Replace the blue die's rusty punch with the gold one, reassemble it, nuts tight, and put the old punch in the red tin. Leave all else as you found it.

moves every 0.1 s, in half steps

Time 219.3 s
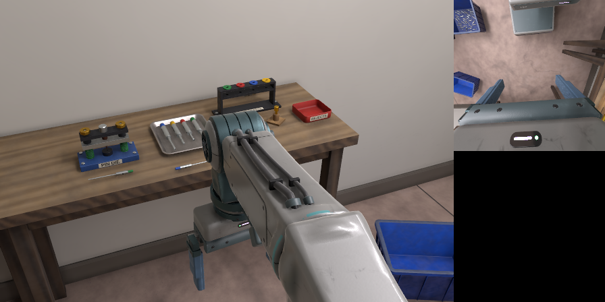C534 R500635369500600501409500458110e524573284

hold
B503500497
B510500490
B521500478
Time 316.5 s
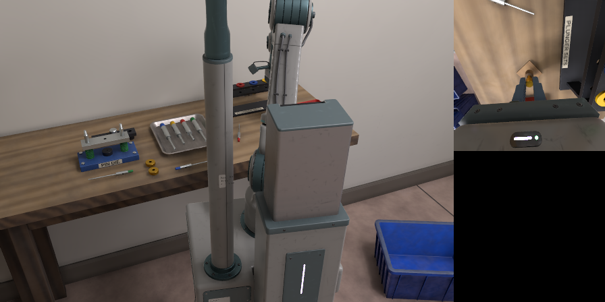C534 R539687598500600500467500594014e536585523

R500426500
R500414500
R494400498500498500500
R480398493500494500500
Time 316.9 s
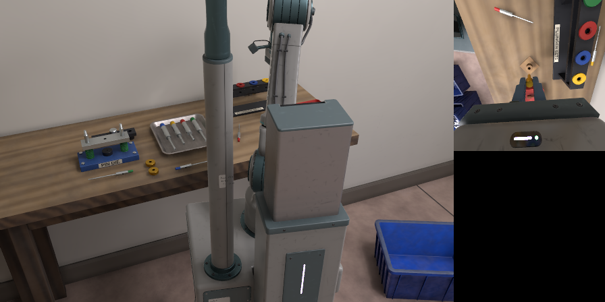C534 R538669598500600500466500594014e534581516

R452414481500484500500
R425438472500474500500
R406466463500468500500
R398488460499466502500
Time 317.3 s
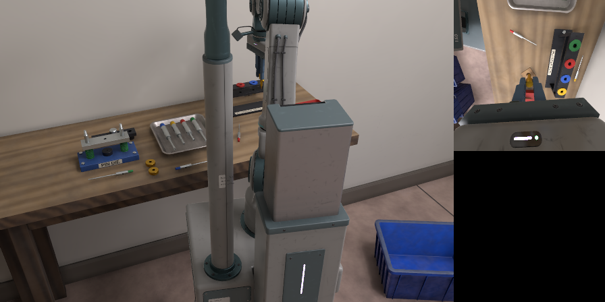C534 R522657591500600501449500586014e529577507

R398500458497466500500
R397500459500464500500
R397500459500464500500
R397500459500466500500
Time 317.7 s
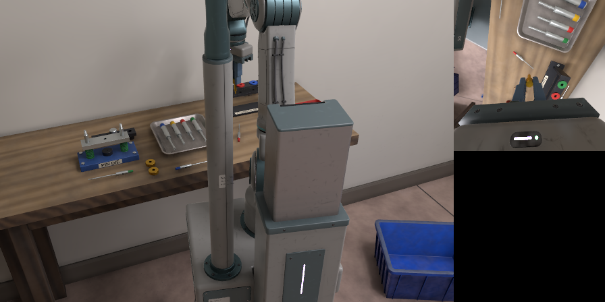C534 R500657583500600500429500570014e525576502

R397500459499466502500
R395500458499464502500
R395498458499464502500
R397500459500464500500
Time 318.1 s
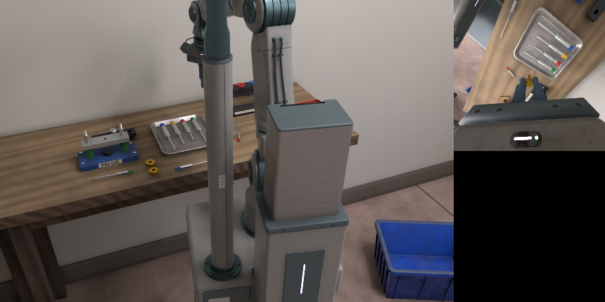C534 R479657574500600500413500550014e521575500

R397500459500466500500
R397500459500466500500
R397500459499464502500
R397500459499464502500e479510527
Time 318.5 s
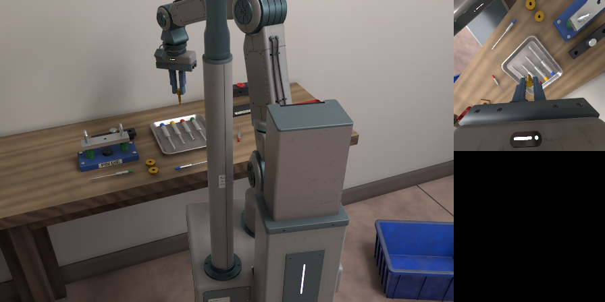C534 R457657565500600500403500526014e516576502

R397500459500464500500
R397500459500466500500
R395500458500466500500
R395500458500464503500
